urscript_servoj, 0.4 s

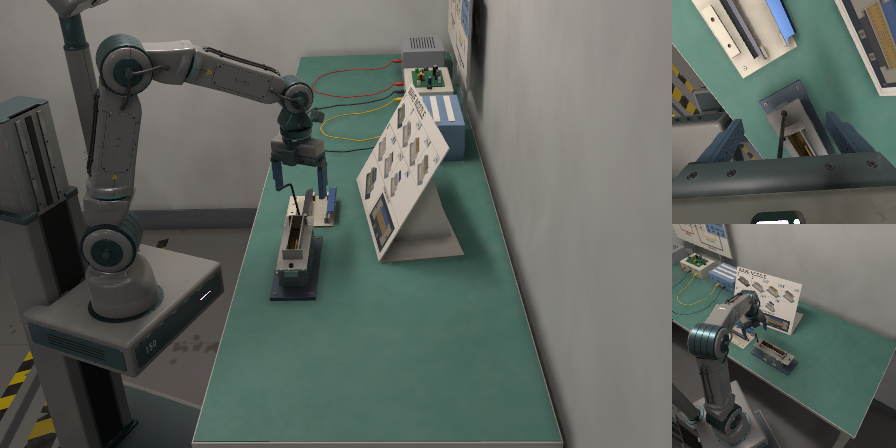R joints -29 8 18 108 -3 64 -41, 356 300 140, 0 0 -100, 100 -1 0, 100. Torso joints 361. Base. Camera 1124 -1031 909, -40 78 -49, 90 43 -5
servoj([-0.5014, 0.1460, 0.3197, 1.8848, -0.0495, 1.1193, -0.7214])
rq_move(23)
set_torso([0.361])
set_base([0.000, 0.000, 0.0000])

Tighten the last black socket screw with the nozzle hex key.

servoj([-0.4202, 0.1212, 0.4110, 1.9194, -0.0510, 1.1135, -1.6685])
set_base([0.000, 0.000, -0.0001])
